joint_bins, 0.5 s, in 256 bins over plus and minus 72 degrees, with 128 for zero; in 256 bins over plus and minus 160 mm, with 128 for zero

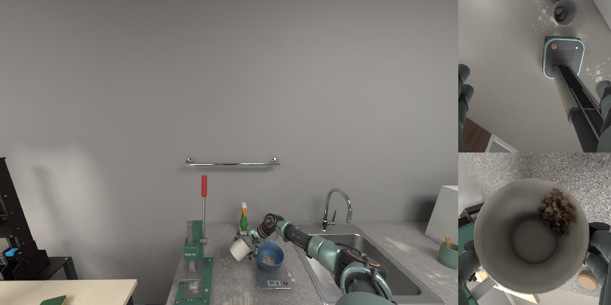R joints -2 64 73 -86 53 -44, 522 -576 155, 57 25 -79, -76 -20 -61, 74, tips 0 -48 145, 12 44 146, -12 42 146. L joints 17 137 132 -42 75 -62, 314 325 481, 0 0 -100, 0 -100 0, 126, tips 0 75 145, 12 -74 147, -12 -74 147. Torso joints 901. Head -46 14. Camera 118 -68 804, 68 -70 -24, -72 -70 0

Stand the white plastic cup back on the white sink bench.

146 112 133 90 150 114 120 128 128 128 128 128 128 128 128 128 128 128 128 128 128 128 255 128 128 128 128 128 128 128 128 128 128 128 128
